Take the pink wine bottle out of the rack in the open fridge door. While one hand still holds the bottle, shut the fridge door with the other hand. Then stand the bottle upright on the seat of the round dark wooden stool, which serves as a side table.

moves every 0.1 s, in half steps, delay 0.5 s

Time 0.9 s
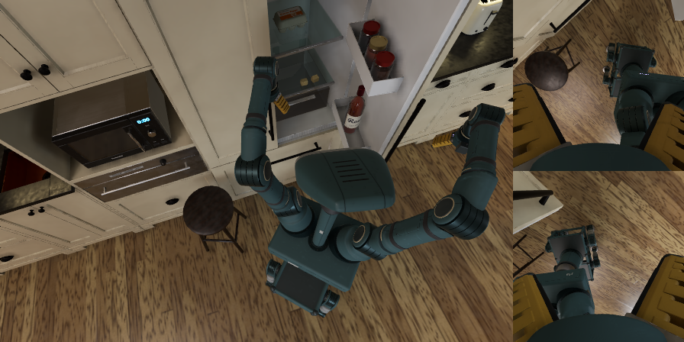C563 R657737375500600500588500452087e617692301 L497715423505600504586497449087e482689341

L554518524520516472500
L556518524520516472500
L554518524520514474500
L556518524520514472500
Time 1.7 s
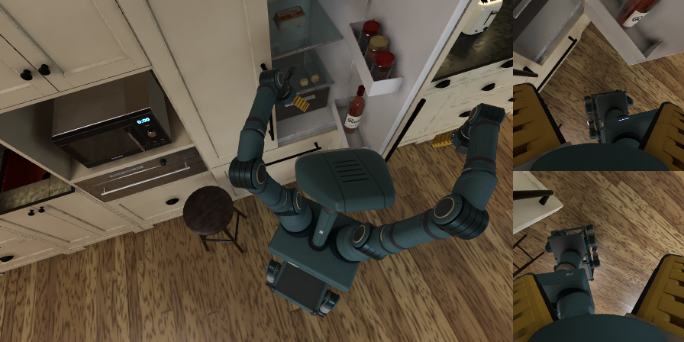C563 R657737375500600500588500452087e617692301 L521723433546585525568485428087e477691340

L557518520520514472500
L557518520520514474500
L557518520520514474500
L557518520520516472500
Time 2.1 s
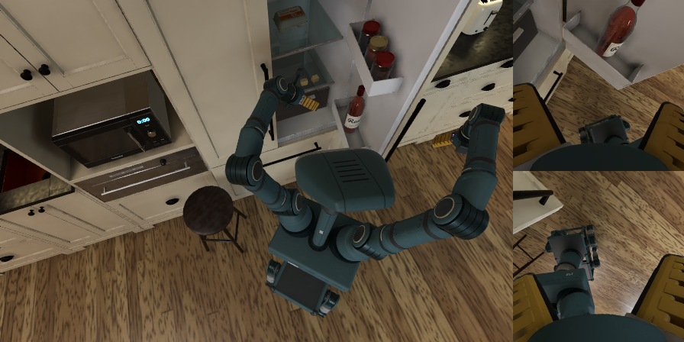C563 R657737375500600500588500452087e617692301 L533727438565570530556483419087e475692343

L557518518520516472500
L559518519520514474500
L560518517520514474500
L558518516520514472500
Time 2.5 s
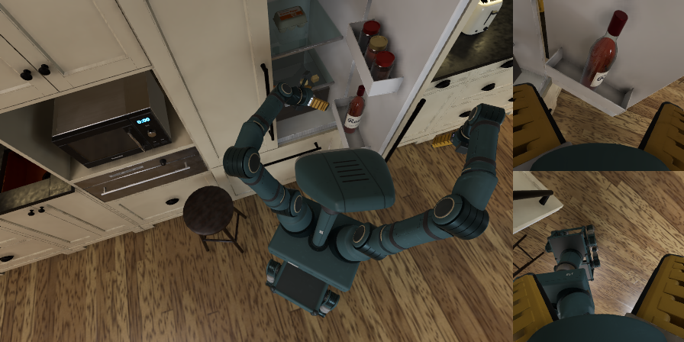C563 R657737375500600500588500452087e617692301 L546731443580551531543486411087e473692350

L552516517519512475500
L540512515516508481500
L527506508511506486500
L512502502
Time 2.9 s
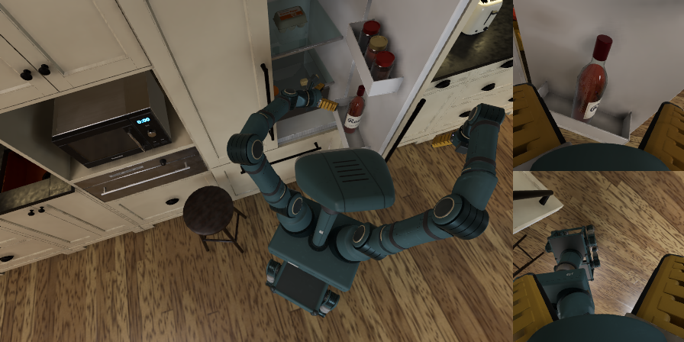C563 R657737375500600500588500452087e617692301 L559735447592529527530492405087e475692362

L502500500
hold
L500500500500500500467
L517504506
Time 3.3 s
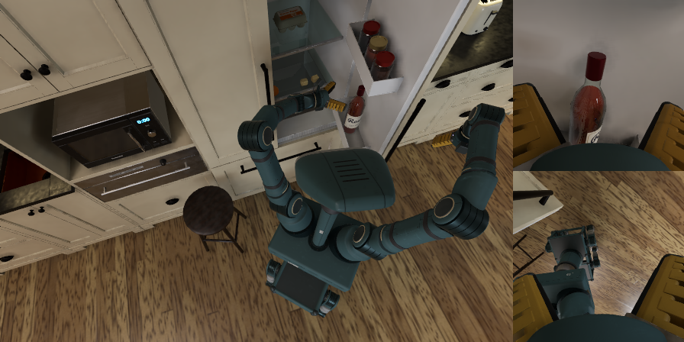C563 R657737375500600500588500452087e617692301 L569738450597511521522499402087e483693374

L542508515
L559512521
L567514522
L564510517
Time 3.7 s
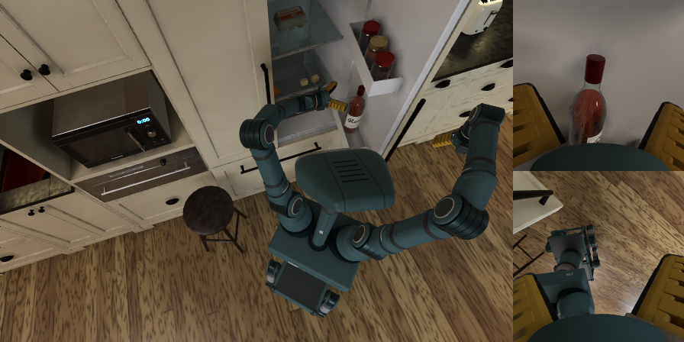C563 R657737375500600500588500452087e617692301 L570738450597509521521500402087e484693376

L554506513
L539504510
L525502505
L514502501
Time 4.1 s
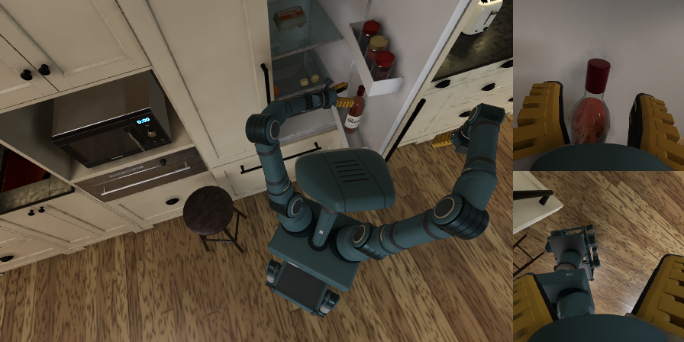C563 R657737375500600500588500452087e617692301 L580740454597509521521500402056e489694382

L506500501
hold
L500500500500500500460
L498500500500500500460
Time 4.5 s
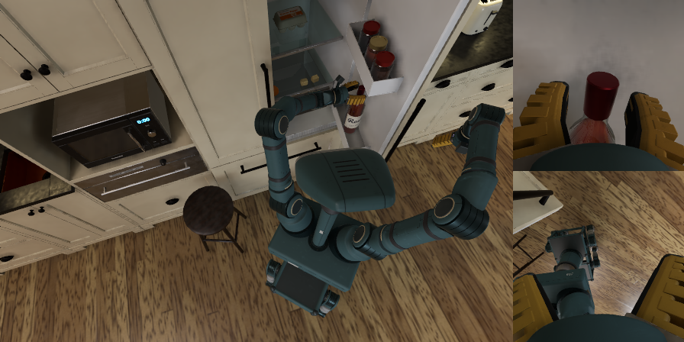C563 R657737375500600500588500452087e617692301 L590741456597509521521500402055e497695388

L498500500500500500460
hold
L500500500500500500460
L500500500500500500468
hold
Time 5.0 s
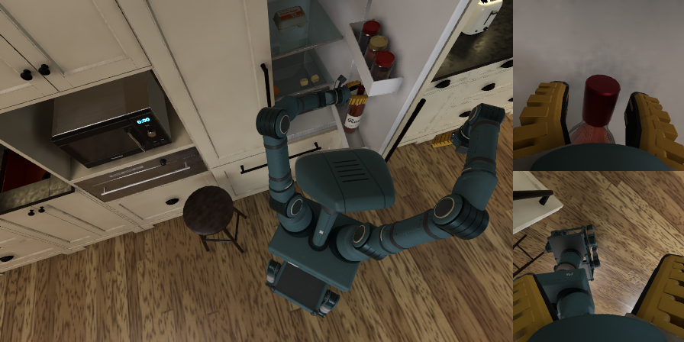C563 R657737375500600500588500452087e617692301 L592742457597509521521500402055e498696389

hold
hold
hold
R509506494508494502460 L502486500
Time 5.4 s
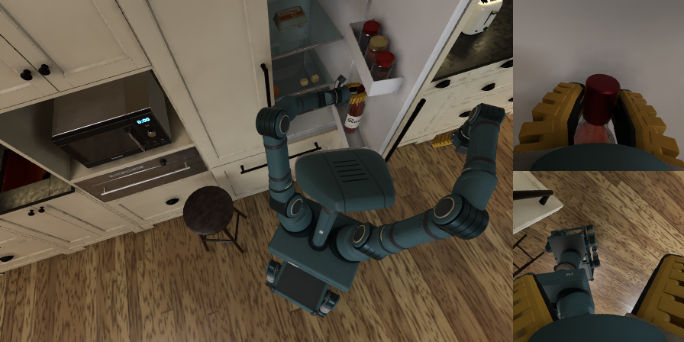C563 R657737375500600500588500452087e617692301 L591742457597509521521500402028e498696389

R521514488516488503460 L502470500
R528522483523484507460 L502442498
R528528483529480508500 L499424496
R524532491531480509500 L497420495
